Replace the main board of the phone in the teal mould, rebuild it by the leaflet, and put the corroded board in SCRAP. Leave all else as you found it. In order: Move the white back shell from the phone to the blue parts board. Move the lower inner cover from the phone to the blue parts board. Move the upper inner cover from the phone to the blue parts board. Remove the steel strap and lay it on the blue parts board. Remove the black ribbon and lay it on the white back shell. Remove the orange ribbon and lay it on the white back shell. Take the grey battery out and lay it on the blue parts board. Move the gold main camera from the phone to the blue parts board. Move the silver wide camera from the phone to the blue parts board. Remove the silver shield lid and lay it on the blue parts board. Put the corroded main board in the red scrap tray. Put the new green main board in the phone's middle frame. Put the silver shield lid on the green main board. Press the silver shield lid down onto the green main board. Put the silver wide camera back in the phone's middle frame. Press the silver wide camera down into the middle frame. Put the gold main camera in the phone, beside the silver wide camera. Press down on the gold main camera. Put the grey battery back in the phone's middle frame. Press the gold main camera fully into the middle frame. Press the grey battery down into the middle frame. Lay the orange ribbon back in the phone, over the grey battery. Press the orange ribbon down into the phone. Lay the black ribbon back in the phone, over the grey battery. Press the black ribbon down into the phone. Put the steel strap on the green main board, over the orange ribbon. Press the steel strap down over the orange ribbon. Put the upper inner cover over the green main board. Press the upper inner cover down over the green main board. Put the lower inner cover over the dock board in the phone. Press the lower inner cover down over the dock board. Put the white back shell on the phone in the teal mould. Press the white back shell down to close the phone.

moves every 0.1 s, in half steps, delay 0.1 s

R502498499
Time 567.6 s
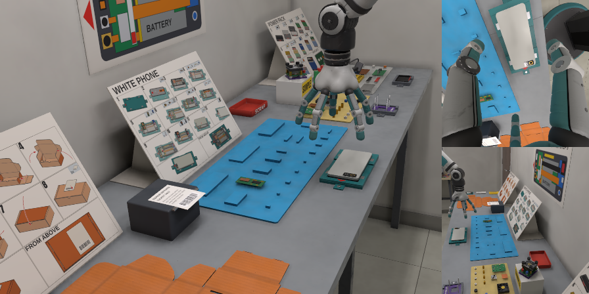C523 R564611529500600500485500401158t500410647i585472647m553573647r447573647l415472647e621481477

Ri502499499l498499499
Ri510497495l490497495
Ri519494489l481494489
Ri518494489l482494489
Ri516495489l484495489
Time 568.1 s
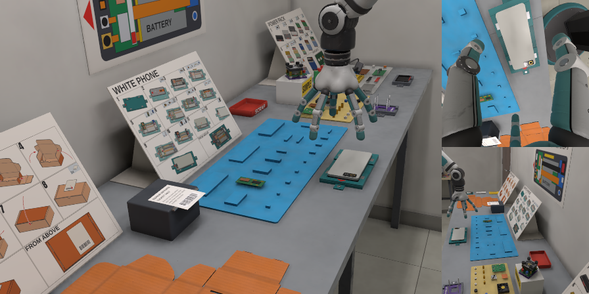C523 R564610529500600500485500401158t500410647i598468640m553573647r447573647l402468640e621481477

Ri512496491l488496491
Ri507498494l493498494
Ri504499496l496499496
hold
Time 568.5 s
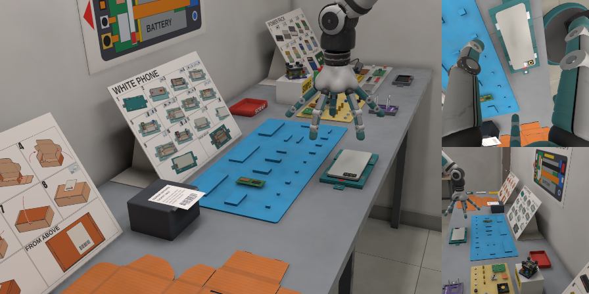C523 R564610529500600500485500401158t500410647i611464630m553573647r447573647l389464630e621481477

hold
R497500495
R492500485500502500500
R486500475500506500500
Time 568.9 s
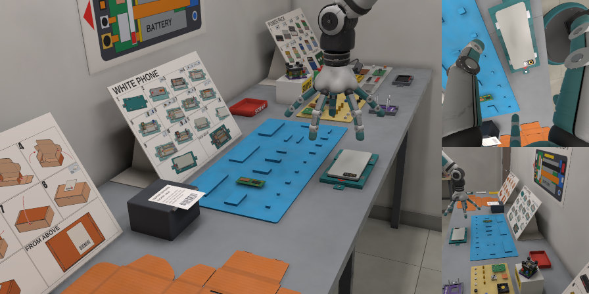C523 R563611528500600500484500401158t500410647i613464629m553573647r447573647l387464629e621481477

R483502466500506500500
R478502454500508500500
R474502445500510500500
R473504436499510502500
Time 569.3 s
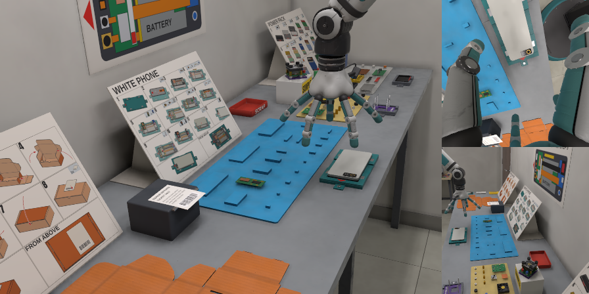C523 R559611519501600500479500402158t500410647i613464629m553573647r447573647l387464629e620481475

R471506429499512502500
R471506421500514500500
R473506413500514500500
R477506406499516502500
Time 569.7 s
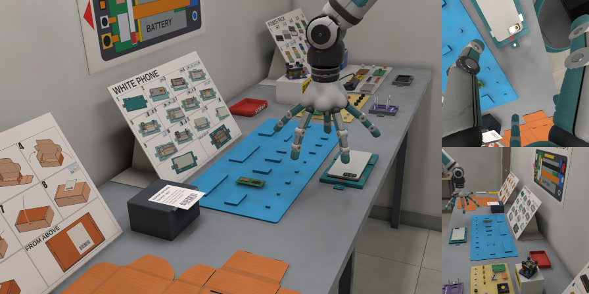C523 R552613503501600501469501405158t500410647i613464629m553573647r447573647l387464629e617480469

R481506401498516501500
R484506397498516501500
R488506397498518499500
R497508395498518499500
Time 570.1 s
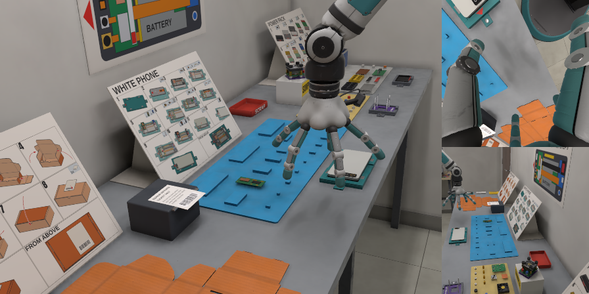C523 R547615481500600501457501410158t500410647i613464629m553573647r447573647l387464629e616479462

R504508395499518502500
R509506396499518502500
R514506400498516499500
R519506406498516499500
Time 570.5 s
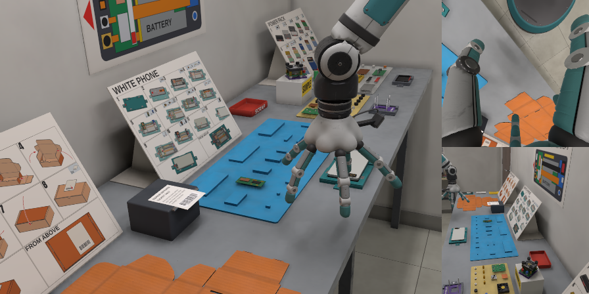C523 R548617457500600501445501416158t500410647i613464629m553573647r447573647l387464629e616479454

R521506412498516501500
R525506420498516501500
R528506427498514499500
R528504433498512499500
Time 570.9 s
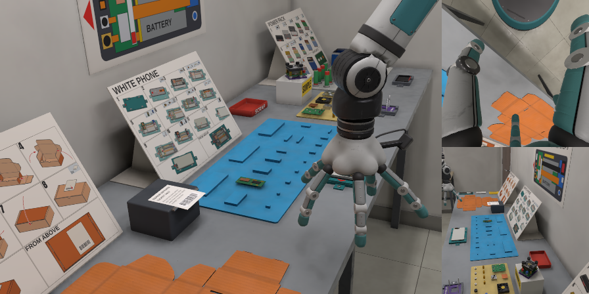C523 R553618438500600501435501424158t500410647i613464629m553573647r447573647l387464629e618478447

R529504442498512501500
R529502450498510501500
R524502459498508499500
R520502466498508499500
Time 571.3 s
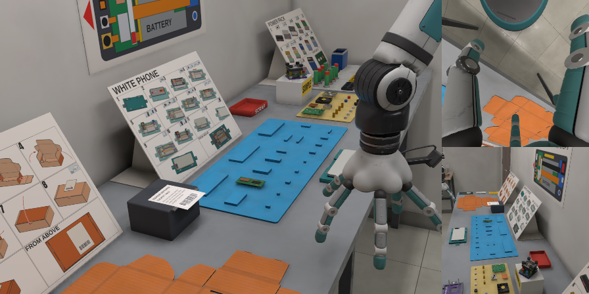C523 R559619425500600501429500430158t500410647i613464629m553573647r447573647l387464629e620477442

R517502476498506499500
R513500485498504499500
R507498492
R503498497
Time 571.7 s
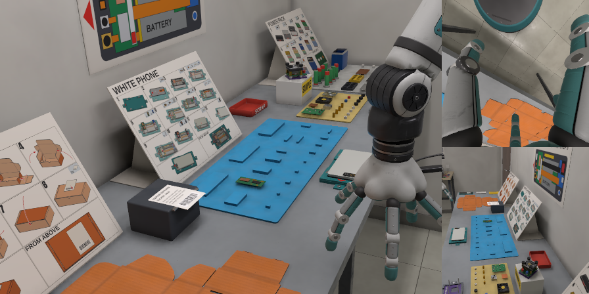C523 R562620420500600500426500433158t500410647i613464629m553573647r447573647l387464629e621477441

hold
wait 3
R503498503
hold
R503496503
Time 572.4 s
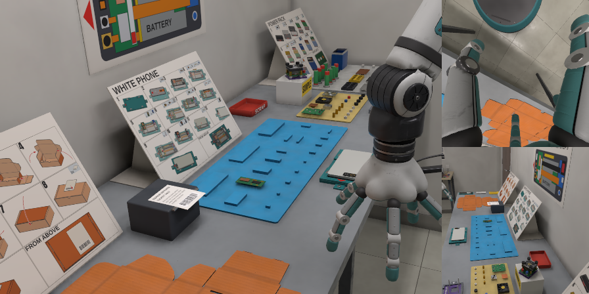C523 R562620420500600500426500433158t500410647i613464629m553573647r447573647l387464629e621477440

hold
hold
hold
B500498500
B500492500
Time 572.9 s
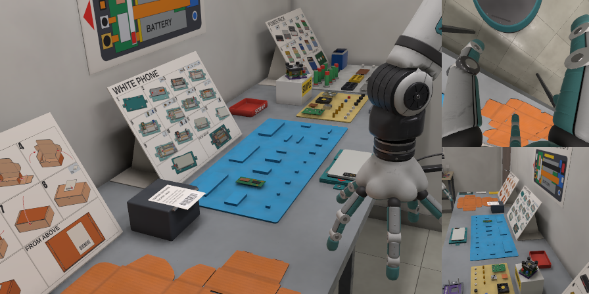C523 R562620420500600500426500433158t500410647i613464629m553573647r447573647l387464629e622477441

B501484500
B501475500
B501467500
B501459500
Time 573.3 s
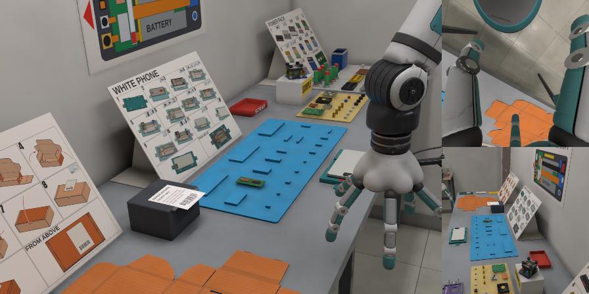C523 R563620428500600500426500433158t500410647i613464629m553573647r447573647l387464629e623477447

B501452500
B501446500
B502441500
B502437500
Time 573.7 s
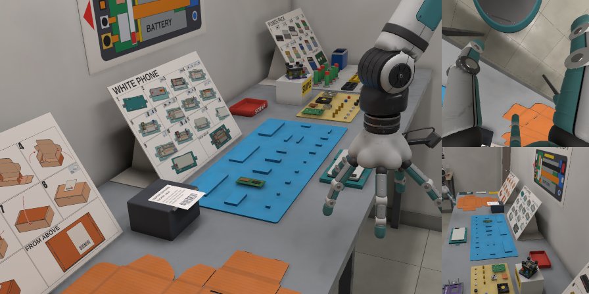C523 R566620450500600500426500433158t500410647i613464629m553573647r447573647l387464629e625477468

B502434500
B502432500
B502431500
B502431500
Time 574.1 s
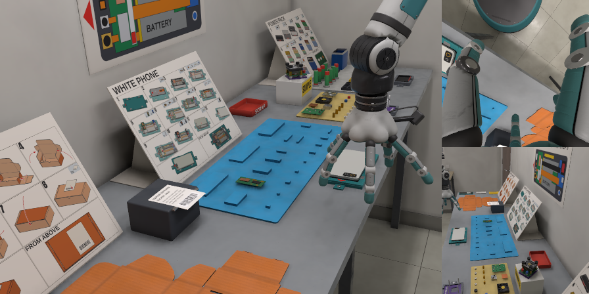C523 R569620479500600500426500433158t500410647i613464629m553573647r447573647l387464629e629477496

B502432500
B502434500
B502437500
B502441500
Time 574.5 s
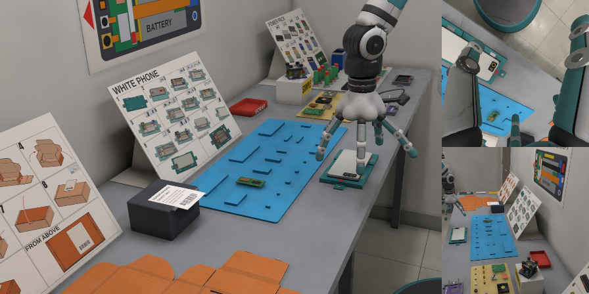C523 R573620509500600500426500433158t500410647i613464629m553573647r447573647l387464629e632477526

B501446500
B501453500
B501460500
B501467500
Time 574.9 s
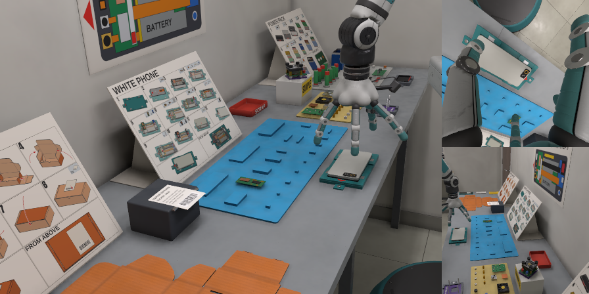C523 R576620531500600500426500433158t500410647i613464629m553573647r447573647l387464629e635477549

B501475500
B501484500
B500492500
hold
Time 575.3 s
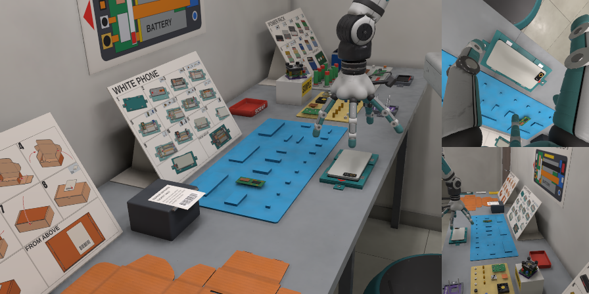C523 R577620541500600499426500433158t500410647i613464629m553573647r447573647l387464629e637477561

hold
hold
hold
hold
